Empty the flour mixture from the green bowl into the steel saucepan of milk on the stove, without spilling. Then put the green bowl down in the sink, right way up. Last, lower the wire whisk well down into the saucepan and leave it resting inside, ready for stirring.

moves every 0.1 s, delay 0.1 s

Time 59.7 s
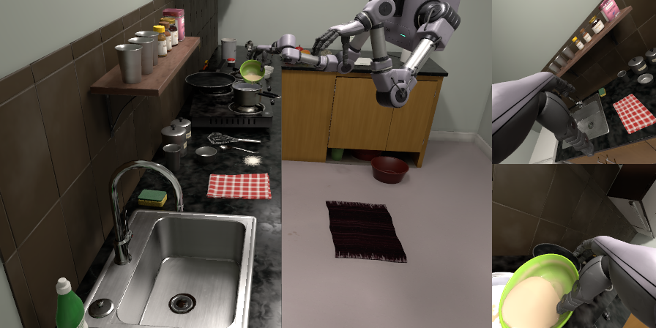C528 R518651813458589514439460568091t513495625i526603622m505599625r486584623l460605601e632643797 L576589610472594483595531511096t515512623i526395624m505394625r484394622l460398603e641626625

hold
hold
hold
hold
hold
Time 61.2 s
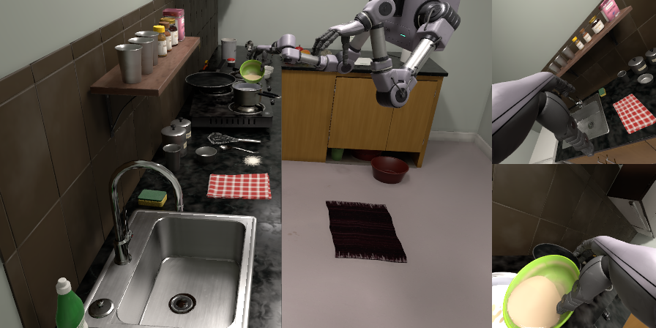C528 R518651813458589514439460568091t513495625i526603622m505599625r486584623l460605601e632643797 L576589610472594483595531511096t515512623i526395624m505394625r484394622l460398603e641626625

hold
hold
hold
R500500500500501501500t502499499i499486503m500497500r500501498l501496502
R500500500500501502500t502502499i498483503m500494500r500497498l501494504
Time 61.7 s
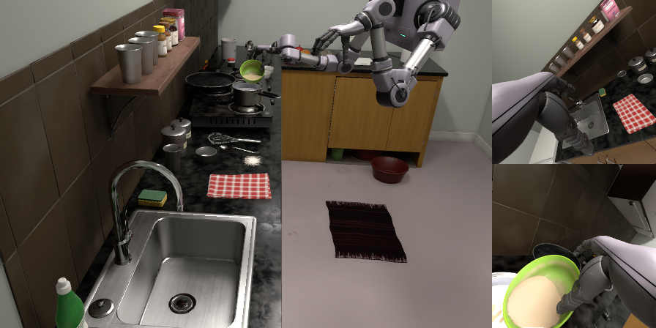C528 R518651813457589514439460568089t514495625i525600623m505598625r486584623l460604602e632643797 L576589610472594483595531511096t515512623i526395624m505394625r484394622l460398603e641626625

R501501500500502503500t501506499i498483502m500491500r500496499l502493504
R502501500500503504500t500509500i499487501m500490500r500495500l501494503
R502501500500503505500t500510500i499493501m500489500r500495500l501495503
R502501500500503506500t500511500i499494500m500489500r500496500l501495502
R502501500500503506500t500511500i500496500m500494500l502493503
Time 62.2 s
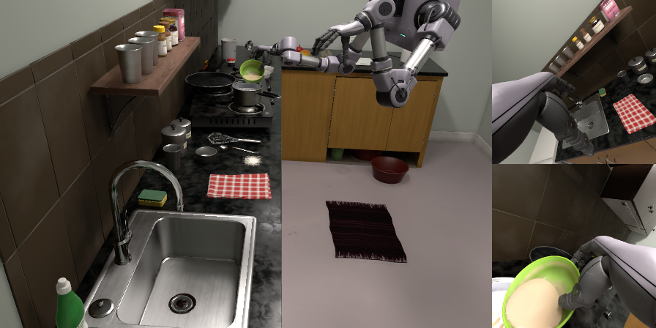C528 R519651813451586516446455571059t515507624i523580625m505582625r486578622l462594607e634644796 L576589610472594483595531511096t515512623i526395624m505394625r484394622l460398603e641626625

R502500500500504506500t500510500m500495500l502492502
R502500500500504506500t500504500i500498500m500496500l502492501
R502500500500503505500t500503500m500497500l502491500
R502501500500503505500t500507500i500495500l502492500
R502501500500503506500t501517497i499491499m500496499
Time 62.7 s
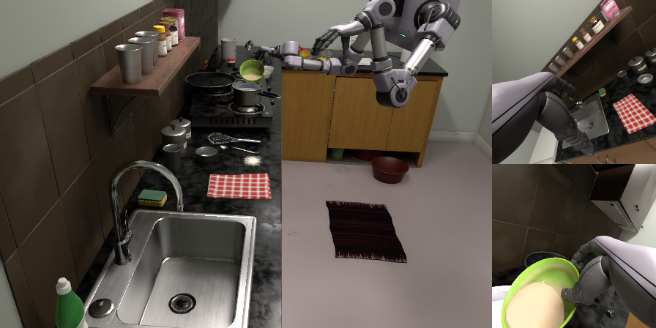C528 R519651813444580519455451575043t515518624i523575625m505576625r487577622l465579610e636645795 L576589610472594483595531511096t515512623i526395624m505394625r484394622l460398603e641626625

R502501500500503506500t501523495i499488498m500493499
R501501500500503505500t499494500i500504500m500501500
R501501499499503504500t499484502i501509501
R501501499499502503500t499480503i501510501m500504501
Rt500493501i500503501
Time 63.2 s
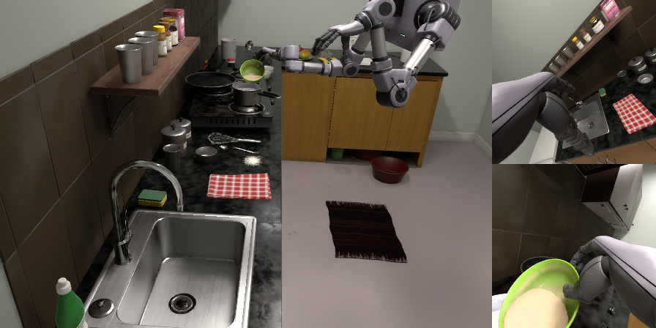C528 R520651813438575522464448577045t515517624i523577625m505576625r487577622l466577610e638646794 L576589610472594483595531511096t515512623i526395624m505394625r484394622l460398603e641626625

Rt499500500
Rt500503500i500499500
Rt500502500
hold
hold
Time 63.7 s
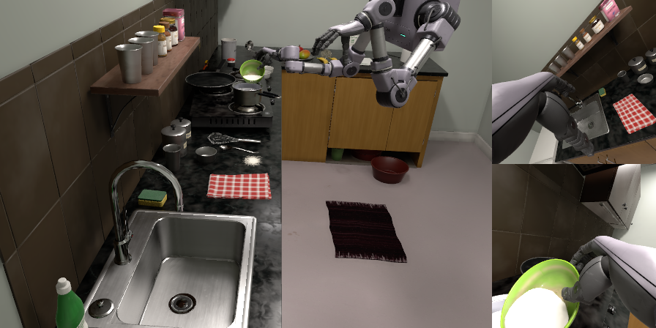C528 R520651813438575522464448577044t515517624i523576626m505576625r487577622l466577610e638646794 L576589610472594483595531511096t515512623i526395624m505394625r484394622l460398603e641626625

hold
hold
hold
hold
hold
